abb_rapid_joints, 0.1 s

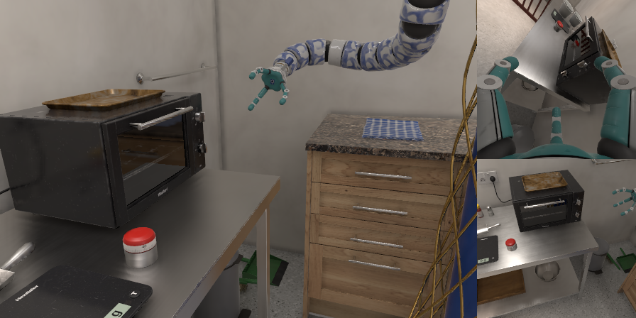R joints 52 3 28 22 123 -31 -7, 472 -522 234, 74 54 -40, 65 -72 24, 128, tips 0 -72 147, 63 36 147, -63 36 147. Torso joints 858. Camera 1031 564 410, -38 -87 -31, -91 40 -3
MoveAbsJ [51.7,2.9,28.4,22.5,122.9,-30.5,-6.7], vmax, fine, tool0;
g_MoveTo 128.4;
Set_thumb [0.0,-72.2,147.1];
Set_index [62.5,36.1,147.3];
Set_middle [-62.6,36.1,147.3];
Set_torso [857.6];

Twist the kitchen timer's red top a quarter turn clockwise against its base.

MoveAbsJ [51.1,2.1,29.9,25.5,120.4,-27.7,-7.7], vmax, fine, tool0;
g_MoveTo 114.0;
Set_thumb [0.0,-65.2,146.1];
Set_index [53.5,31.1,146.3];
Set_middle [-53.6,31.1,146.3];
